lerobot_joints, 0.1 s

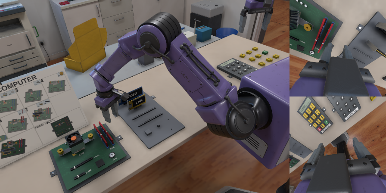R joints 155 49 52 107 91 118 -151, 421 -230 320, 0 0 -100, -39 -92 0, 94. L joints 145 20 -21 94 10 -55 16, 486 469 83, 0 0 -100, 45 -89 0, 38. Torso joints 707. Base. Camera -205 612 718, 72 -32 -62, -46 -88 -8
{"right_j1.pos": 155.2, "right_j2.pos": 49.3, "right_j3.pos": 52.2, "right_j4.pos": 106.8, "right_j5.pos": 90.6, "right_j6.pos": 118.2, "right_j7.pos": -151.3, "right_grip.pos": 100, "left_j1.pos": 145.0, "left_j2.pos": 19.6, "left_j3.pos": -20.9, "left_j4.pos": 93.7, "left_j5.pos": 10.2, "left_j6.pos": -54.7, "left_j7.pos": 16.2, "left_grip.pos": 40, "t1.pos": 706.9, "forward.pos": 0.0, "left.pos": 0.0, "turn_left.pos": 0.0}

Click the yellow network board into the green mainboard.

{"right_j1.pos": 155.2, "right_j2.pos": 49.3, "right_j3.pos": 52.2, "right_j4.pos": 106.8, "right_j5.pos": 90.7, "right_j6.pos": 118.2, "right_j7.pos": -151.3, "right_grip.pos": 100, "left_j1.pos": 143.7, "left_j2.pos": 14.4, "left_j3.pos": -20.1, "left_j4.pos": 93.5, "left_j5.pos": 15.9, "left_j6.pos": -55.7, "left_j7.pos": 28.0, "left_grip.pos": 40, "t1.pos": 706.9, "forward.pos": 0.0, "left.pos": 0.0, "turn_left.pos": 0.0}
